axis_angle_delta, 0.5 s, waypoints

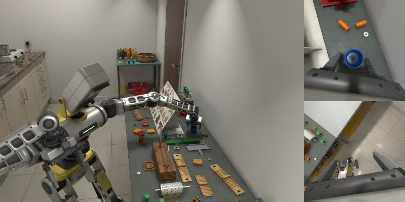R 295 -270 331, 29 0 -96, 0 -100 0, 110. L 423 718 45, -8 48 -87, 99 17 0, 76. Base. Camera 844 -637 911, -45 78 -43, 86 51 2

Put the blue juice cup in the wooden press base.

right position: 0.0 0.0 0.0
left position: 0.0 0.0 -0.5; gripper: 7.3
base: 0.0 0.0 0.0
